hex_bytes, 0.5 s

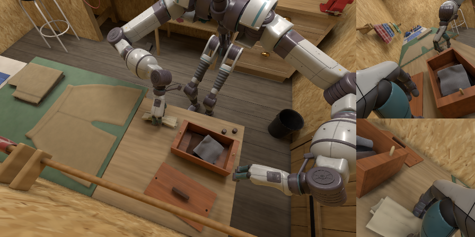R -84 865 472, 0 100 1, -30 1 -96, 34, tips 22 27 153, 30 79 155, 6 83 155. L 289 701 117, -16 99 5, 96 17 -21, 44, tips 21 -26 153, 30 -90 155, 6 -90 154. Camera 1690, 2 88 48, 100 -2 0

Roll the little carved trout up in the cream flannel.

8048037FA8008008008117F570481580293D8128098EE80E800800800800800800A11800800800800800800800800800
